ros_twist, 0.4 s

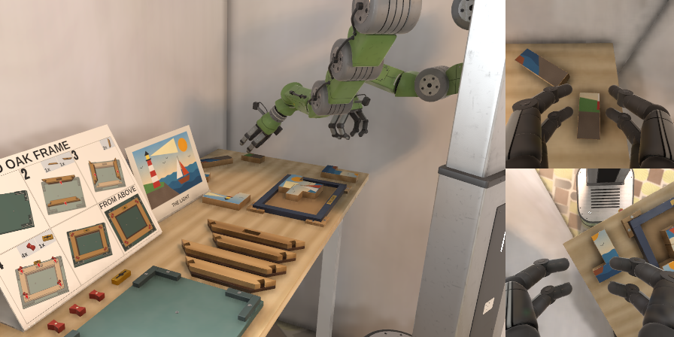R 414 -132 129, -21 0 -98, 0 100 0, 48, tips 18 -32 131, 18 32 131, -18 31 131, -18 -32 130. L 724 48 63, 59 27 -76, 42 -91 0, 49, tips 18 33 146, 18 -32 147, -18 -32 147, -18 32 147. Base. Camera -581 1079 570, 73 -59 -34, -62 -79 2

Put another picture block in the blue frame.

right_twist: {linear: {x: 0.000, y: 0.000, z: 0.000}, angular: {x: 0.00, y: 0.00, z: 0.00}}
right_gripper: {position: 0.048}
right_thumb: {thumb_x: 0.000, thumb_y: 0.000, thumb_z: 0.000}
right_index: {index_x: 0.000, index_y: 0.000, index_z: 0.000}
right_middle: {middle_x: 0.000, middle_y: 0.000, middle_z: 0.000}
right_ring: {ring_x: 0.000, ring_y: 0.000, ring_z: 0.000}
left_twist: {linear: {x: 0.004, y: -0.013, z: -0.025}, angular: {x: 0.09, y: -0.01, z: 0.00}}
left_gripper: {position: 0.049}
left_thumb: {thumb_x: 0.000, thumb_y: 0.000, thumb_z: 0.000}
left_index: {index_x: 0.000, index_y: 0.000, index_z: 0.000}
left_middle: {middle_x: 0.000, middle_y: 0.000, middle_z: 0.000}
left_ring: {ring_x: 0.000, ring_y: 0.000, ring_z: 0.000}
cmd_vel: {linear: {x: 0.000, y: 0.000}, angular: {z: 0.000}}
